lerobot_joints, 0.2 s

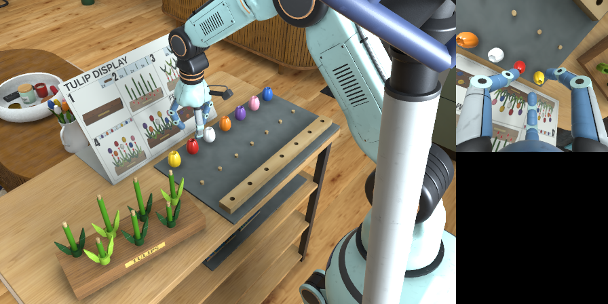R joints 0 25 94 1 50 -91, 507 9 141, 1 2 -100, -2 100 2, 50, tips 0 -33 147, 29 17 147, -28 16 146. Torso joints 216. Base. Camera -118 590 833, 48 -55 -68, -76 -65 0
{"j1.pos": -0.5, "j2.pos": 25.5, "j3.pos": 93.7, "j4.pos": 1.2, "j5.pos": 50.2, "j6.pos": -91.2, "grip.pos": 35, "thumb_x.pos": 0.0, "thumb_y.pos": -32.7, "thumb_z.pos": 146.6, "index_x.pos": 28.6, "index_y.pos": 16.8, "index_z.pos": 146.7, "middle_x.pos": -28.2, "middle_y.pos": 16.4, "middle_z.pos": 146.4, "t1.pos": 215.8, "forward.pos": 0.0, "left.pos": 0.0, "turn_left.pos": 0.0}

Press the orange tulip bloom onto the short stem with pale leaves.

{"j1.pos": 4.7, "j2.pos": 28.4, "j3.pos": 91.3, "j4.pos": 1.5, "j5.pos": 49.6, "j6.pos": -91.0, "grip.pos": 35, "thumb_x.pos": 0.0, "thumb_y.pos": -32.8, "thumb_z.pos": 146.6, "index_x.pos": 28.6, "index_y.pos": 16.9, "index_z.pos": 146.7, "middle_x.pos": -28.3, "middle_y.pos": 16.4, "middle_z.pos": 146.3, "t1.pos": 215.8, "forward.pos": -0.1, "left.pos": -0.2, "turn_left.pos": 0.0}
